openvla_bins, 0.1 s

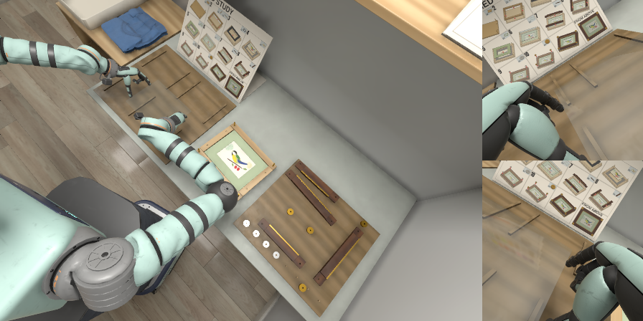R -253 -141 875, -29 11 95, 72 -63 29, 57, tips 10 -7 102, 12 90 103, 5 36 63. L -406 -293 918, 14 54 83, -70 65 -30, 55, tips 13 10 103, 13 -79 106, 5 -36 62. Base. Camera 871, 8 -35 -93

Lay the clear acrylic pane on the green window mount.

139 135 126 128 128 129 177 128 128 128 128 128 128 128 128 128 140 135 126 128 129 129 126 128 128 128 128 127 128 128 128 128 128 128 128
